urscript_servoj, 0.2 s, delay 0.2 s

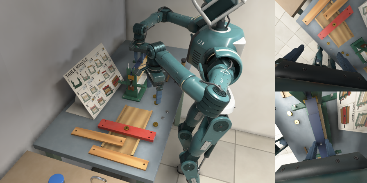R joints 91 45 -90 110 -89 91 -10, 430 -172 197, 0 -1 -100, 96 -26 0, 28. L joints 122 72 -101 126 -71 100 -106, 337 291 305, 1 0 -100, 34 -94 0, 110. Torso joints 480. Base. Camera 350 1136 952, 5 -79 -61, -100 -7 0
servoj([1.5932, 0.7804, -1.5657, 1.9124, -1.5534, 1.5934, -0.1728]) # right
rq_move(190) # right
servoj([2.1297, 1.2598, -1.7592, 2.1922, -1.2378, 1.7485, -1.8497]) # left
rq_move(0) # left
set_torso([0.480])
set_base([0.000, 0.000, 0.0000])

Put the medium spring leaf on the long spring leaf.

servoj([1.5858, 0.7792, -1.5692, 1.9107, -1.5625, 1.5863, -0.1735]) # right
rq_move(219) # right
